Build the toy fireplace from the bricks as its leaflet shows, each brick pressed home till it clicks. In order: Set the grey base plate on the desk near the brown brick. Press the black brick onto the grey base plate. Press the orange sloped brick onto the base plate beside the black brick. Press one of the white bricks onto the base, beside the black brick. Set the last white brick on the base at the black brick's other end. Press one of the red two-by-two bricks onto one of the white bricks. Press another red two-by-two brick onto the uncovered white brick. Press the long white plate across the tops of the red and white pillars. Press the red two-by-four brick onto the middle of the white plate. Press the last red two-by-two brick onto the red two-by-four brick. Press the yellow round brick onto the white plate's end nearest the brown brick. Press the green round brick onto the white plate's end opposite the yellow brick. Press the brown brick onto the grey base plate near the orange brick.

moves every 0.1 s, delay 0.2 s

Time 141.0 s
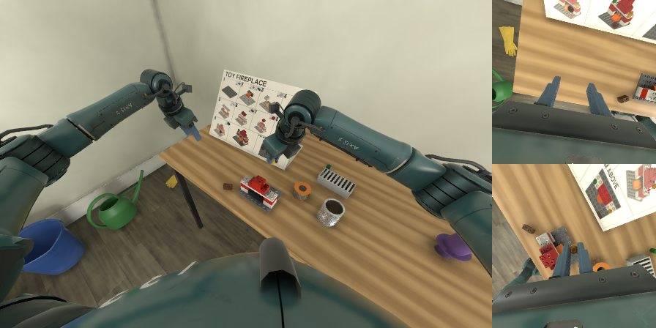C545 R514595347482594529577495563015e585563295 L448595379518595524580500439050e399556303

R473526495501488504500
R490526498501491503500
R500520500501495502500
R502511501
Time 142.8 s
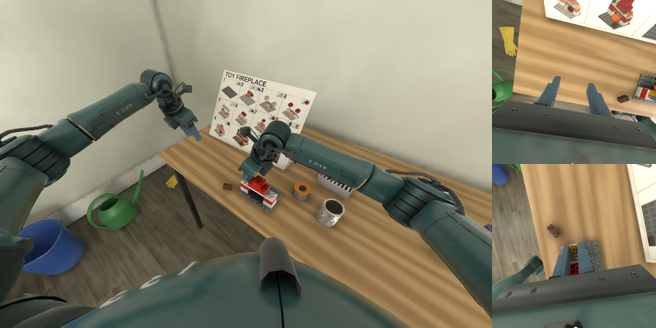C545 R499610344468591525561499579015e580571293 L448595379518595524580500439050e399556303

hold
R500501500499500499520
hold
R500500500
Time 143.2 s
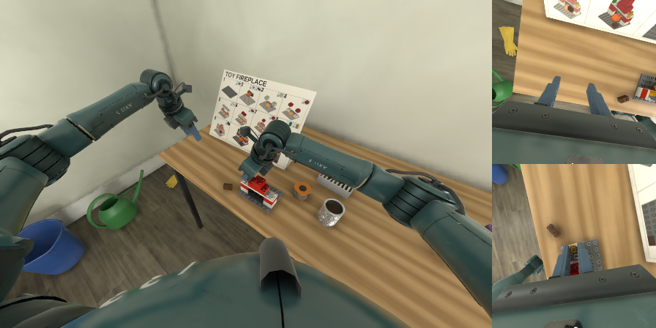C545 R499610344469592525561500579015e580571293 L448595379518595524580500439050e399556303

hold
hold
hold
hold
hold
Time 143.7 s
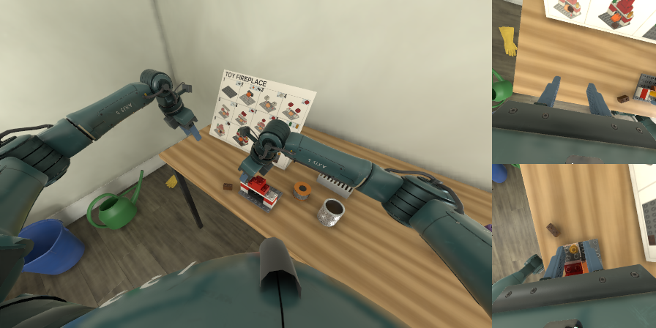C545 R499610344469592524561500579035e580571293 L448595379518595524580500439050e399556303

R500489500
R503479501500502500500
R518473505499511498500
R535475510498522495500
R546479513498527495500
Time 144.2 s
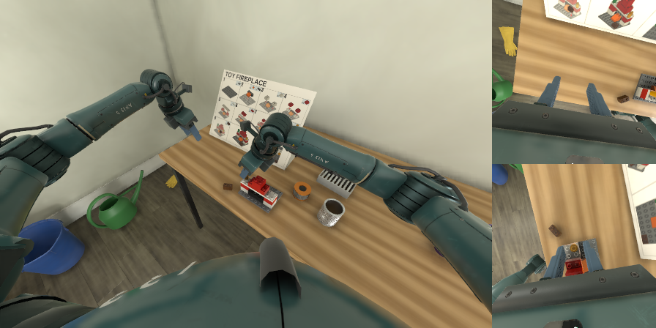C545 R500605344470592525563500577035e580569294 L448595379518595524580500439050e399556303

R550486514498528497500
R552494514499528499500
R552501514500528501500
R552506514500528502500
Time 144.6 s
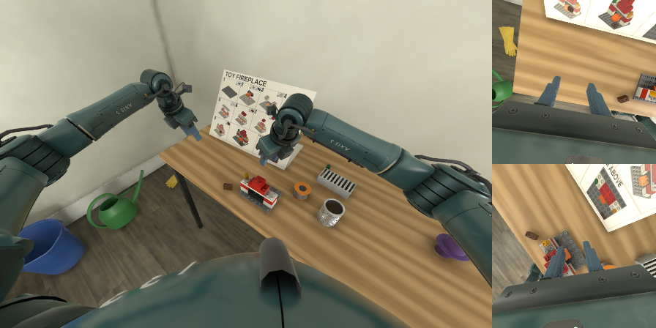C545 R522597351487594531590498543035e589563293 L448595379518595524580500439050e399556303

R553507515500528504500
R553508515500528504500
R552509515499527504500
R551510515498527504500
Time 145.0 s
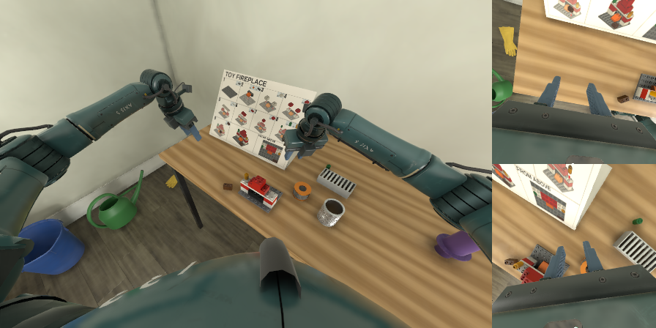C545 R541599356495594534600502509035e596564288 L448595379518595524580500439050e399556303

R551511515498528503500
R549516513498528501500
R548521513497528499500
R541524511498525497500
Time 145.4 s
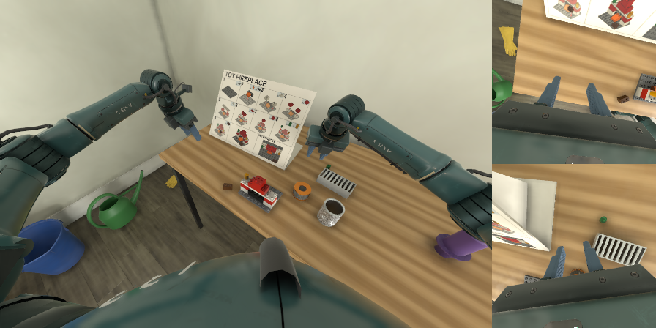C545 R563603362504595532595507469035e602565284 L448595379518595524580500439050e399556303

R534524510498523496500
R523518506499517496500
R513511504500510497500
R505505501
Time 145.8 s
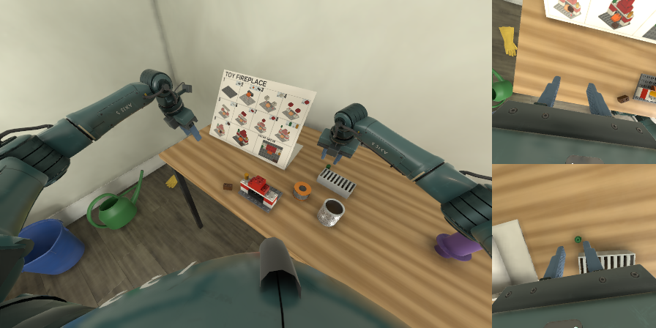C545 R579613367517595524578502437035e600566284 L448595379518595524580500439050e399556303

hold
R500500500
hold
R500501500
R500505500
R500511501
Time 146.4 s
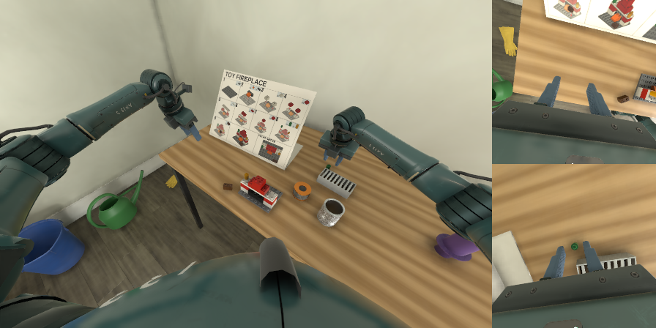C545 R581615367520595524574501433035e599567285 L448595379518595524580500439050e399556303

R500514501
R500515500
R500513500
R500510500
